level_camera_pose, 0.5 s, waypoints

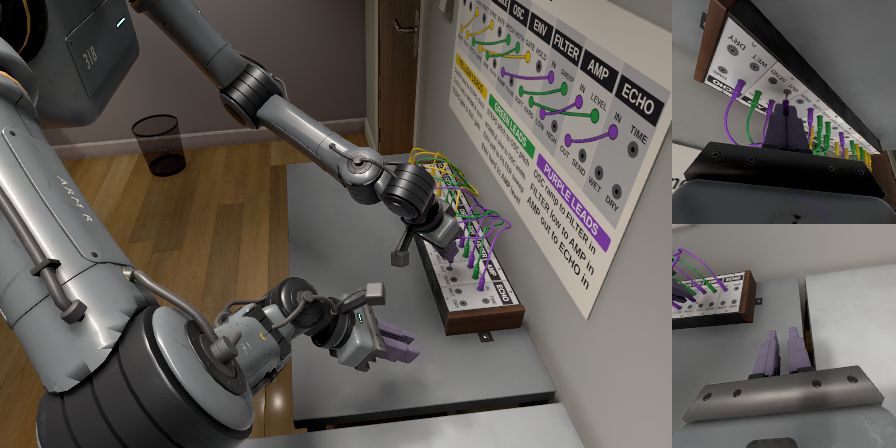R 74 609 449, 77 62 15, 19 0 -98, 16. L 179 625 677, 43 87 26, -62 7 78, 5. Base. Camera 729, -3 63 78, 100 5 0
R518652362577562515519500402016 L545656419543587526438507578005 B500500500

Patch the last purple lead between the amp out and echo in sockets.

L545657419542587526439505579000
